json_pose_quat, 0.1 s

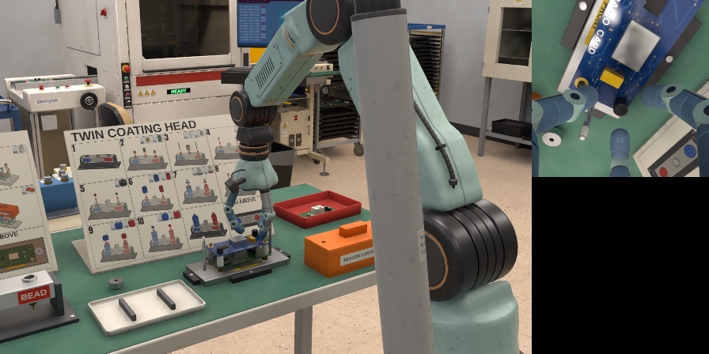R 458 -121 933, 0 0 -100, 97 -25 0, 42, tips 0 -30 147, 25 14 147, -25 14 147. Base. Camera -362 715 1394, 66 -70 -29, -73 -69 0
{"arm": {"position": [0.458, -0.121, 0.933], "rotation": [0.000, 0.789, 0.614, -0.003], "gripper": 0.042, "thumb": [0.000, -0.030, 0.147], "index": [0.025, 0.014, 0.147], "middle": [-0.025, 0.014, 0.147]}, "base": [0.000, 0.000, 0.000]}

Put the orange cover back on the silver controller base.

{"arm": {"gripper": 0.046, "thumb": [0.000, -0.031, 0.146], "index": [0.027, 0.015, 0.147], "middle": [-0.027, 0.015, 0.147]}}
